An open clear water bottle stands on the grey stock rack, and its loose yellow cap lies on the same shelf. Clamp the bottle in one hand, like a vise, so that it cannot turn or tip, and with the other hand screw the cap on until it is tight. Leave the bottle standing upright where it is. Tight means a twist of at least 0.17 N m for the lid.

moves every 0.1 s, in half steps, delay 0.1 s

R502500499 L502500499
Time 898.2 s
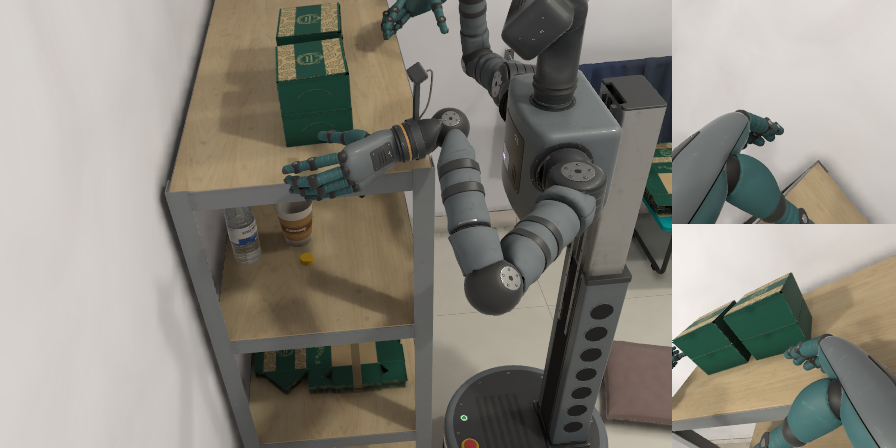C540 R531645575484542411401496516096t515488623i521606624m504606625r487607622l472604602e574692624 L479644466411520541542505590096t515512623i521394624m504394625r487393622l472396602e544672414

Lm500502500
Li498500500m500519499r500511501l500502501
Li496500500m500544485r500542494l502524507
Li495500500m502554462r502563467l506554496
Lm502539457r503549448l507560467
Li498500500m502516471l505536455
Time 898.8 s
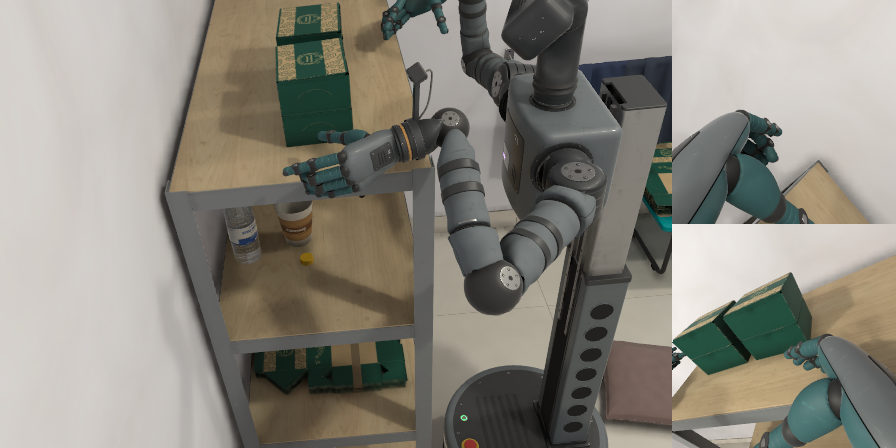C540 R531645575484542411401496516096t515488623i521606624m504606625r487607622l472604602e574692624 L479645466411520541542505590075t515512623i516395624m505449597r489452600l476440604e544672414

Ll501509467
Lm500501494r500500496l500499486
Li500501500m500500495r500499495l500499495
R509498498501500502500t500505501i500495501m500495500r500495500l500497502 L501500494498502500500t500494502i500506502l500499497
R518496501500500506500 L499502489492506498500t500489501i500511501
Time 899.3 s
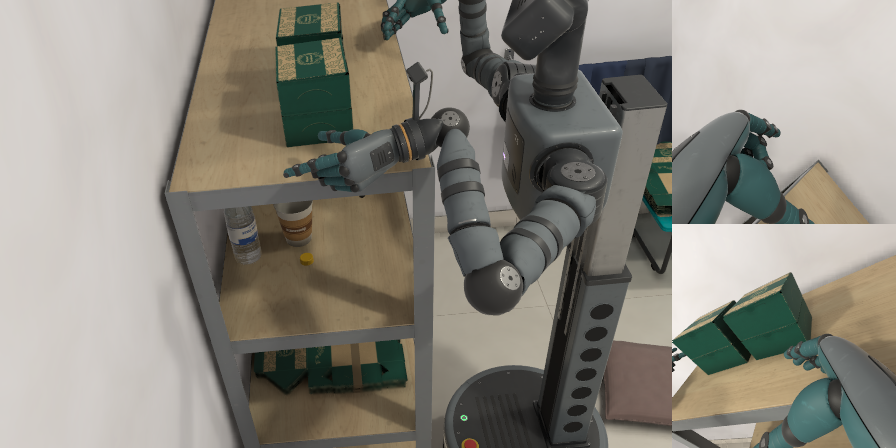C540 R531645576484542411401496516096t515488623i521605624m504606625r487606622l472604602e574692624 L479645466411520541543505590071t515512623i515396624m506457575r490460568l479461561e544672414

R531498502501498513500t500504501i500495501m500495500r500495500l500497502 L496504483486510497500t500489501i500515501
R539500502502498515500t500505501m500499500l500498501 L495504478483514494500t500489500i500511500
R543504503502498515500t500512502i500494501m500498500 L494506476479518493500t500489500i500510500
R546512505501496513500t500503501i500499500m500499500 L492510473475520494500t500489500i500504500
R546520505499496510500t500496499i500502499 L491514471474522496500t500496500i500504500
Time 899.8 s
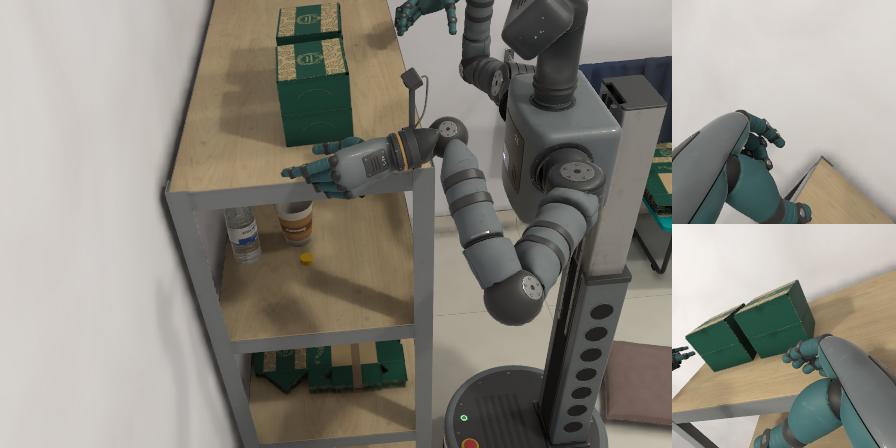C540 R539646576480542411402485515087t515498625i521598626m504601625r488600622l472600605e573696622 L477646462417530547553515584045t515496625i515413626m506457574r490460566l478461560e552673409

R542526506500496508500i500503499 L490514473476522498500t500497500i500503500
R536530505500494506500t500497499e498534485 L492518475476522498500t500497500i500504500
R530536503501492504500e508538484 L493522480475522500500t501480498i501519498m500500498r500500498l501500498
R524540504500492502500e516542479 L492526483475524502500t499500500i500501500m500499500r499500500l501500500
R517542504500492500500e518542478 L493530488477524502500t499504500i499495500m500500501r500500501
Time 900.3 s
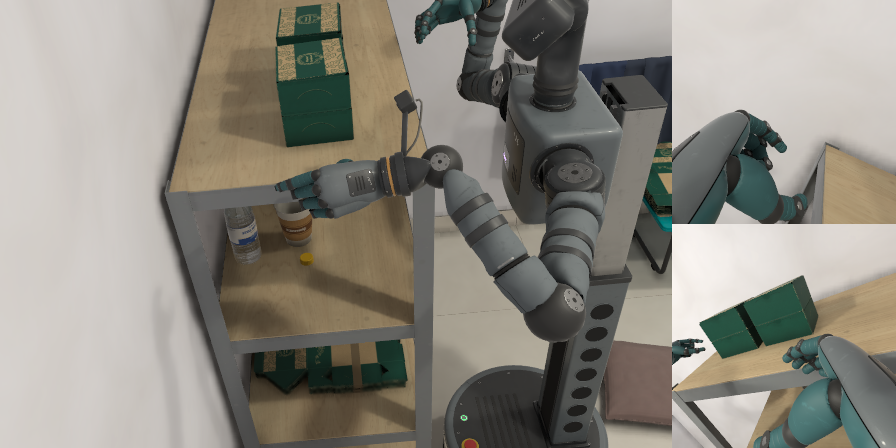C540 R549654578482540410403478510090t515495624i521599625m504600625r488600622l472600605e572708617 L474652455430546555570533563022t516480624i516428625m506457573r490460565l479461559e566675402

R514546503500492500500e521546474 L494534492477524502500r500500501
R510550502499490498500e524548469 L492536498476522504500
R503550503499490498500e527546466 L492538500476522506500i500499500
R499552504499490498500e530544464 L494542500476524506500
R497550503499490498500e531538467 L494542500480522507500
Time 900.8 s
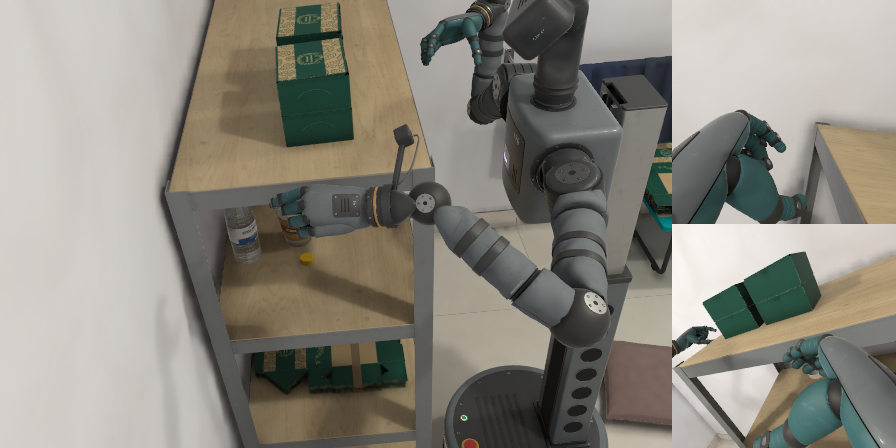C540 R552668579490538408402479502090t515495624i521599625m504600625r488600622l472600605e579721608 L472663454440556558580548536035t515488624i515419625m506457574r490460566l479461560e572676401

R496544501498492500500e533532469 L495536503482518508500
R494536500498494500500e529524474 L498532501484516506500
R493528502498496500500e521516481 L498526501488512505500
R494522500498496500500e516510487 L500518502491508504500
R496516499e515506491 L501512502493506504500
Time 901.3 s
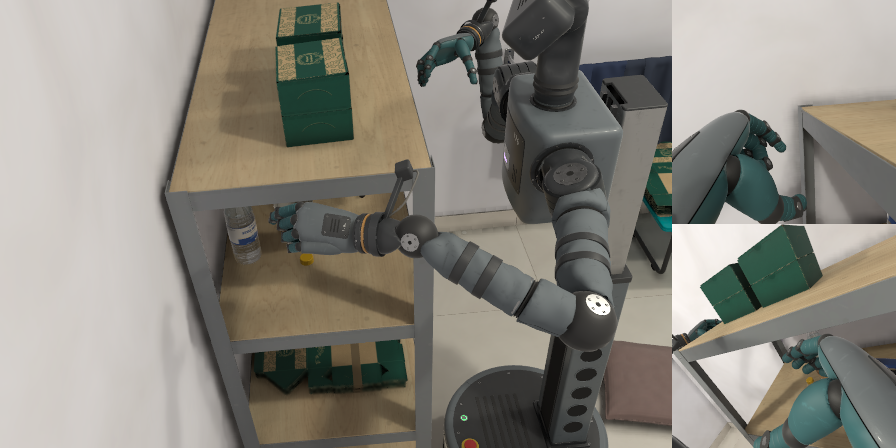C540 R550678579497536407402480496090t515495624i521599625m504600625r488600622l472600605e586727601 L470672455446561558581556516035t515488624i515419625m506457574r490460566l479461560e573677401

R500508502e512502495 L502506500
R502502500500500500500 L502502499
hold
L502500500500502500500
hold
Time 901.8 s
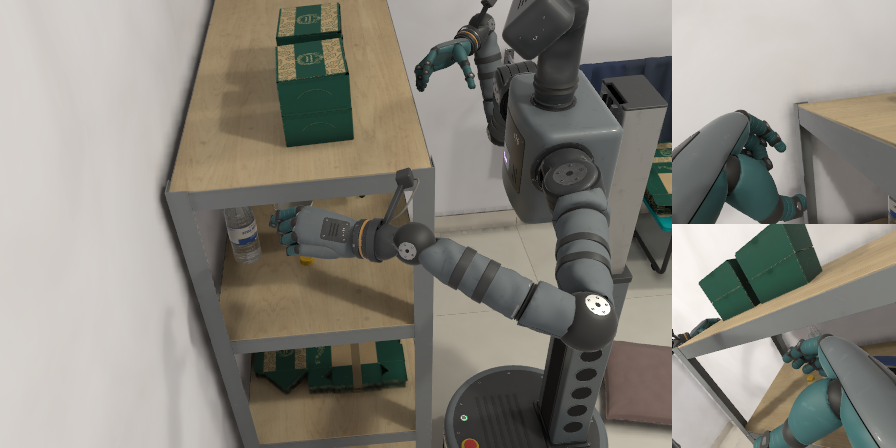C540 R549680579498536407402480495090t515495624i521599625m504600625r488600622l472600605e588728600 L470674455446562557580558513035t515488624i515419625m506457574r490460566l479461560e573677401

L502498500500500500500
hold
hold
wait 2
R504500501 L506498501
hold
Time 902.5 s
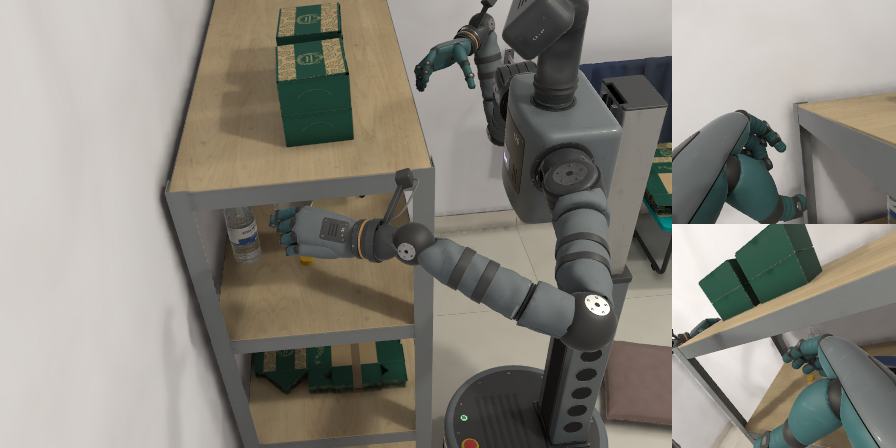C540 R549680579498536407402480495090t515495624i521599625m504600625r488600622l472600605e588728600 L470673455446562557580558513035t515488624i515419625m506457574r490460566l479461560e573677401

L504500501
hold
hold
hold
R504508501e500510502 L502508500e498510500
R504524501e500526502 L502524500e498526500
